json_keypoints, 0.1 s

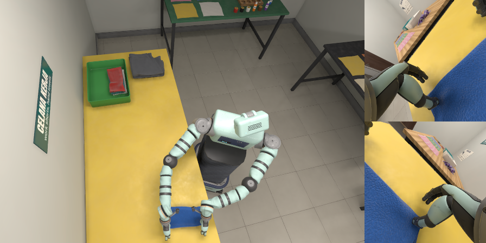R 730 -274 29, 0 0 -100, 95 33 0, 44, tips 13 11 104, 18 68 105, 4 68 105. L 654 -68 28, 0 0 -100, -95 -31 0, 48, tips 13 -7 104, 17 -68 105, 3 -68 105. Base. Camera 806 -298 1532, -50 -4 -87, -24 97 9
{"right": {"points": [729.6, -274.7, 148.8, 699.3, -285.0, 28.7, 760.2, -264.0, 28.8], "thumb": [12.9, 10.9, 104.4], "index": [17.8, 67.7, 105.3], "middle": [3.6, 68.3, 105.3]}, "left": {"points": [654.4, -67.8, 148.4, 621.7, -78.4, 28.5, 686.3, -57.0, 28.3], "thumb": [12.5, -7.1, 103.7], "index": [17.5, -67.6, 105.0], "middle": [3.4, -68.0, 105.1]}, "base": [0.0, 0.0, 0.000]}

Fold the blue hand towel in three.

{"right": {"points": [734.4, -272.4, 150.4, 704.4, -282.8, 30.3, 765.1, -261.9, 30.5], "thumb": [13.0, 10.3, 103.8], "index": [17.4, 67.4, 104.8], "middle": [3.5, 68.2, 105.4]}, "left": {"points": [659.3, -66.2, 150.3, 628.4, -76.3, 30.4, 689.6, -56.0, 30.3], "thumb": [12.5, -10.6, 104.6], "index": [17.7, -67.9, 104.7], "middle": [3.5, -68.5, 105.3]}}
